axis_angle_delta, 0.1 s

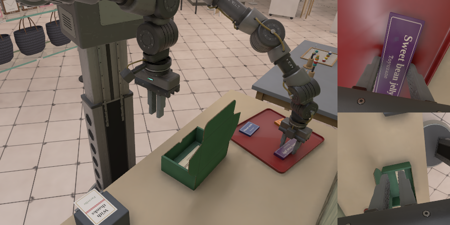R 422 -101 360, 0 0 -100, -97 -26 0, 16. L 546 487 16, 0 0 -100, 100 8 0, 45. Base. Camera 926 -455 792, -64 51 -58, 60 80 4

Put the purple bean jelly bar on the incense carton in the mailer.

right position: 0.0 0.0 0.0
left position: 0.0 0.0 0.0; rotation: 0.78 0.60 0.18 0.1; gripper: 0.5
base: 0.0 0.0 0.0
